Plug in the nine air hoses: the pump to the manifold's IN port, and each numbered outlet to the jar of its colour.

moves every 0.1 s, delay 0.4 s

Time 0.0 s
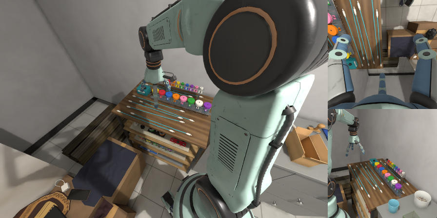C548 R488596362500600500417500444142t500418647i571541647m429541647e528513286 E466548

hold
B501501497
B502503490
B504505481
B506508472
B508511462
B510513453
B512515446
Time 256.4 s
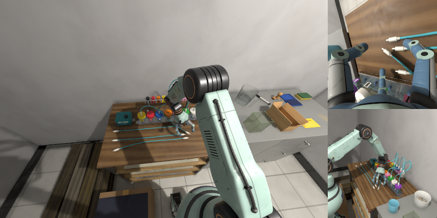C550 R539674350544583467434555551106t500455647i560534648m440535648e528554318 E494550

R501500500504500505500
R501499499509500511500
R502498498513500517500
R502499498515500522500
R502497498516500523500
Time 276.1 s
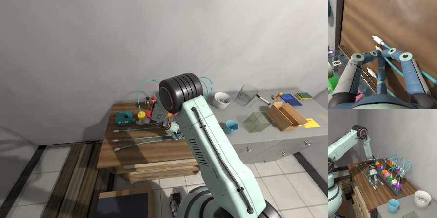C550 R528683345563578500422563499004t500489646i510502644m492503644e512556313 E494550

R493459468499511528500t500494501
R492460466501511529500t500501500
R491462471505510529500t500505500i486499493m513498493
R490467481508510528500
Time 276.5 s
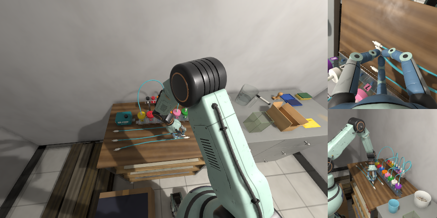C550 R525668337540591490409541508008t500482647i510501643m492502643e523537303 E494550

R491474502508510524500
R491480524506510521500t500504499
R491487542505510520500t500507497
R493493551505510519500t500509496
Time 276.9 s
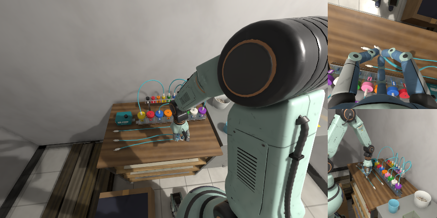C550 R519651325493600496403494525007t500483648i510501643m492502643e539518283 E494550

R494497553507511518500t500509495
R494501552509512517500
R494504551510512515500t500505497i486497492
R494507549511512512500
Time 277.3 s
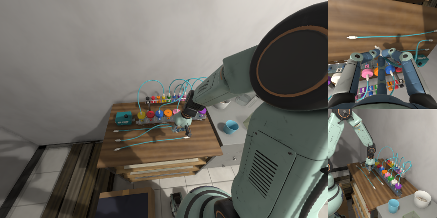C550 R515646344465593507414465537005t500488646i510502643m492502643e545518284 E494550

R493510545510509508500
R492511538507507505500
R491511527504504503500
R493509515503502501500
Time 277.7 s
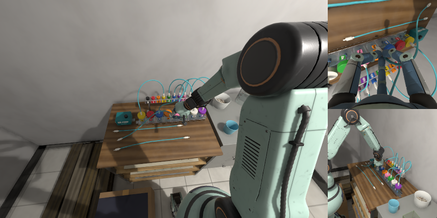C550 R512647364451584525429445544004t500490645i509502644m491503644e547525295 E494550

R496505506
R498502501
hold
R500500500
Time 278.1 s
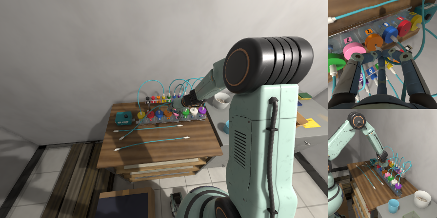C550 R509652377449579535435439544004t500490645i509502644m492503644e546532303 E494550

hold
hold
hold
R500503500500500502500
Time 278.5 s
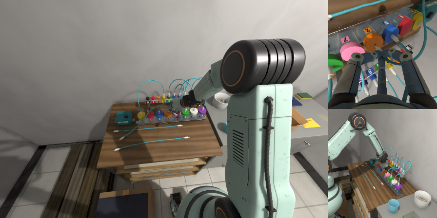C550 R509652377449579535435439544004t500490645i509502644m492503644e545532304 E494550

R500505501500500504500
R500506502501500504500
R500506502501500504500
R499505502
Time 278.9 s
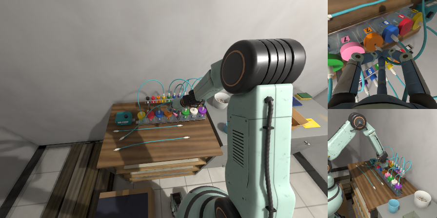C550 R509653377448578535436437544004t500490645i509502644m492503644e546533304 E494550

R499503503500500501500
R499502503
R499502502
R499502502
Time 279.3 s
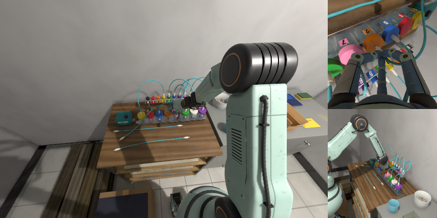C550 R509655378445575536439434544004t500490645i509502644m492503644e546535307 E494550

R499502502
R500502500
R500503499
R500504499
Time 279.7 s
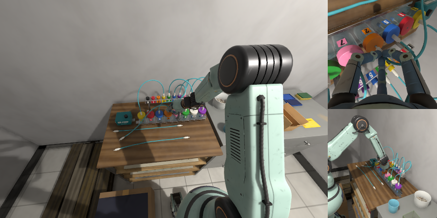C550 R508656379444575536439434544004t500490645i509502644m492503644e546536308 E494550

R500505499
R500505500
hold
hold
